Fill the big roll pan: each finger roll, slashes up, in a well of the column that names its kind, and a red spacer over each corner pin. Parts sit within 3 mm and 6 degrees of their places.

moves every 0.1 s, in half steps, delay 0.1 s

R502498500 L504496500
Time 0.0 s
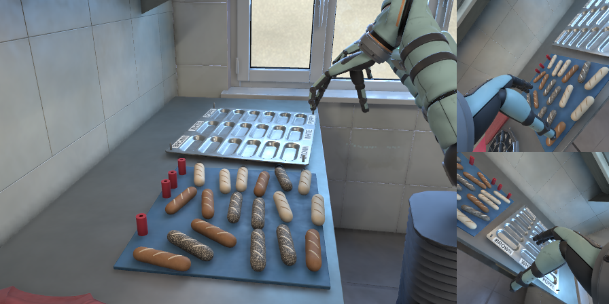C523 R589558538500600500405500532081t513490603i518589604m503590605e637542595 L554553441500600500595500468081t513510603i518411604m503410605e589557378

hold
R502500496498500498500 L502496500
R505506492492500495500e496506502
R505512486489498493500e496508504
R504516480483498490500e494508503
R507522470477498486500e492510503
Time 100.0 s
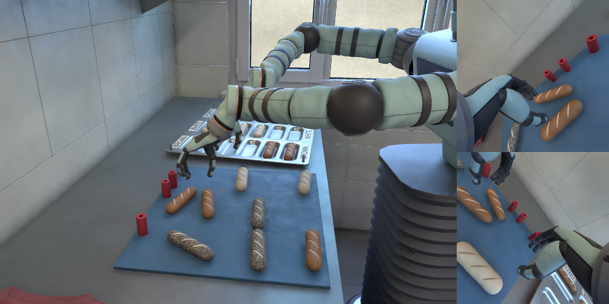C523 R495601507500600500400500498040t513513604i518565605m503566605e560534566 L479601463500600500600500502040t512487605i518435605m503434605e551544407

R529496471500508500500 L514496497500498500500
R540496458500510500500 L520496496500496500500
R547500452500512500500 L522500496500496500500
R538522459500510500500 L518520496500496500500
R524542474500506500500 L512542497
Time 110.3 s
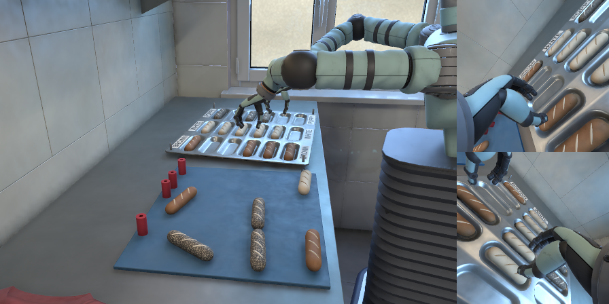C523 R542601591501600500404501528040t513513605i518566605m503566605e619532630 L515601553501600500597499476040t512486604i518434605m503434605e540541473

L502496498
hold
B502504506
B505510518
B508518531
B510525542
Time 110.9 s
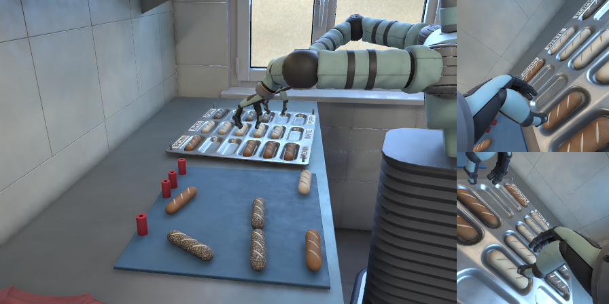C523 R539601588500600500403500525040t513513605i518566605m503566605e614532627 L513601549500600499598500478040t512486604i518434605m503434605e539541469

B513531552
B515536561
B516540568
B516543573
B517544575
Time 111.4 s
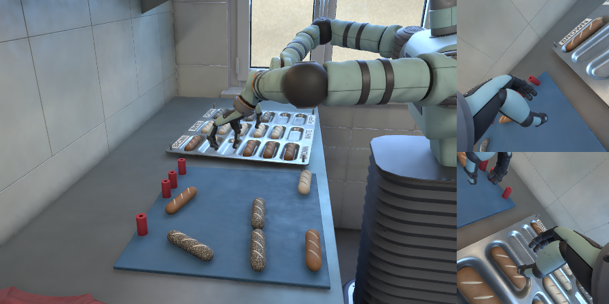C523 R510601546501600500400501505040t513513605i518566605m503566605e577532601 L493601503501600500600499499040t512486604i518434605m503434605e537541431

B517544574
B517543572
B516540568
B514536562
B512531552
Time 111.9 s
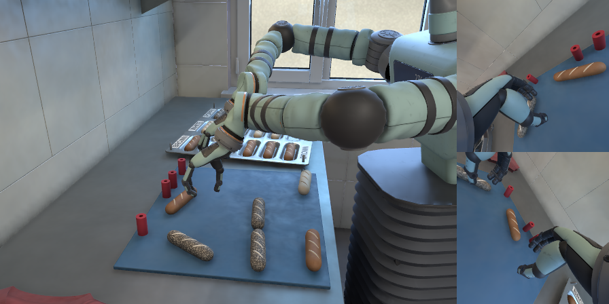C523 R489601483501600501403501477040t513513605i518566605m503566605e537532555 L484601437501600500596499526040t512486604i518434605m503434605e545541380

B510525542
B508518531
B505510518
hold
hold
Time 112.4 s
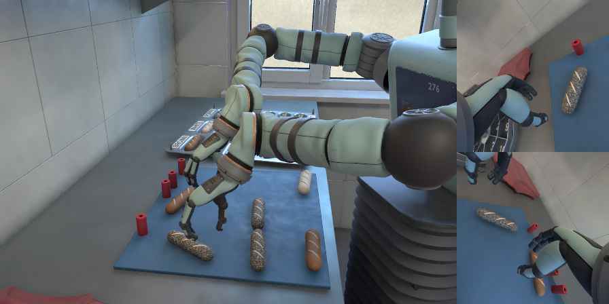C523 R485601449500600501407501463040t513513605i518566605m503566605e522532528 L487601402501600501592499540040t512486604i518434605m503434605e555541356

hold
hold
hold
hold
hold
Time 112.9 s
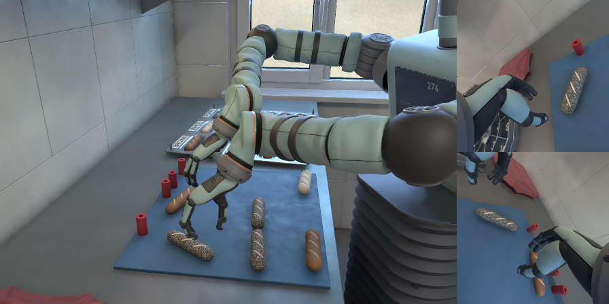C523 R485601450500600500407501463040t513513605i518566605m503566605e522532528 L486601403501600500592499540040t512486604i518434605m503434605e556541356

hold
hold
hold
R497496494500494500500 L514496499500506500500
R491496485500488500500 L526498498500512500500
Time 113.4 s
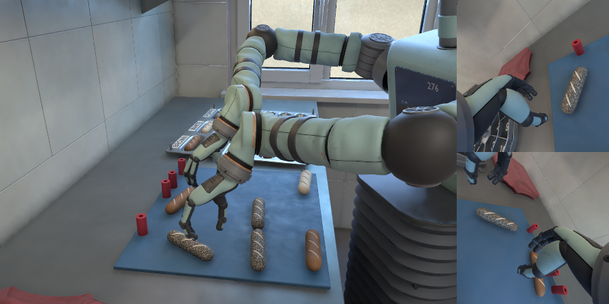C523 R485601450500600500407501463040t513513605i518566605m503566605e522532528 L486601403501600500592499540040t512486604i518434605m503434605e555541356

R488496477500480500500 L540498498500518500500
R485498466500474500500 L552496499500524500500
R484498456500472502500 L556496507500526500500
R483496448500472502500 L553498515500526500500
R485496440498472500500 L550498525500528498500
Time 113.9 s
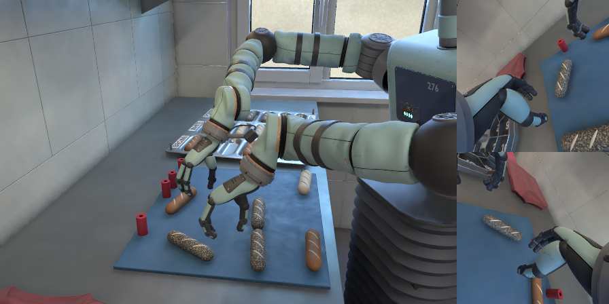C523 R480601442500600501416501446040t513513605i518566605m503566605e521534523 L497601404500600500597500522040t512486604i518434605m503434605e561541348

R488496433498472500500 L547498533500528498500
R491498429500474502500 L543496538500524500500
R494502433500476502500 L537500538500522500500
R497520449498482500500 L529520531500516498500
R497540466498490500500 L520540522500510498500
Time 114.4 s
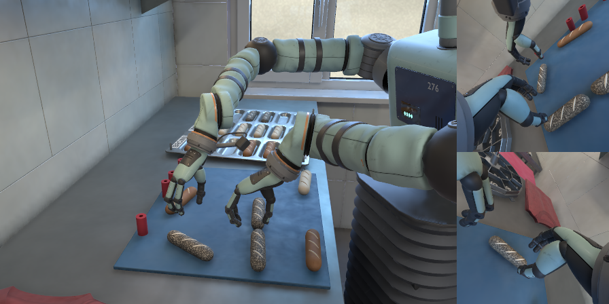C523 R477602424500600501433501426040t513513605i518566605m503566605e520539508 L509602412500600500600500498040t512486604i518434605m503434605e563542345

R499544484500494502500 L509542513
R502534496500498502500 L504534504
R504518502 L502518502
R504504502
L502498502
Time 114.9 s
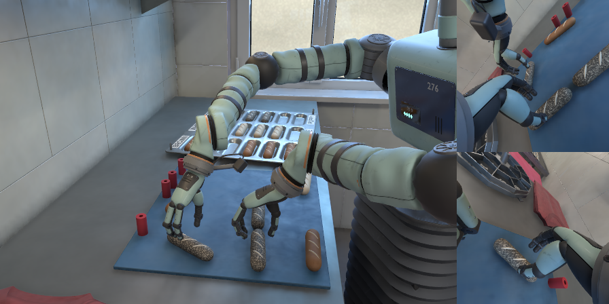C523 R476612419500600501437501423040t513513605i518566605m503566605e520547502 L511611415501600500600499494040t512486604i518434605m503434605e563549346

hold
R502498502
hold
L502496500
hold
R504504500e501500492 L502504500
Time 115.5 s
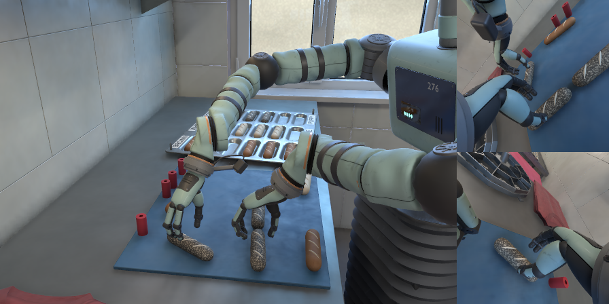C523 R476612419500600501437501423040t513513605i518566605m503566605e520547502 L511611415501600500600499494040t512486604i518434605m503434605e563549347

R504518500500502500500 L502518500500502500500e500510502
R504528500500504500500 L502528500e500516504
R504530500 L502532500e500522504
R504526500 L502528502
R504518502 L502516502
